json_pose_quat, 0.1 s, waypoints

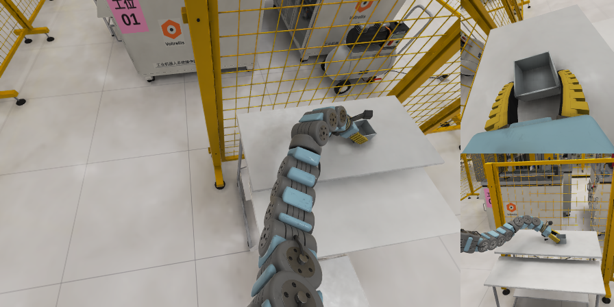R 659 -588 774, 4 -81 -59, -100 -5 1, 72. Camera 284 -11 1429, 47 -8 -88, -16 -99 0
{"arm": {"position": [0.659, -0.588, 0.774], "rotation": [0.315, 0.648, -0.611, 0.328], "gripper": 0.072}}

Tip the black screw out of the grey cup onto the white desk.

{"arm": {"rotation": [0.316, 0.648, -0.611, 0.328], "gripper": 0.062}}
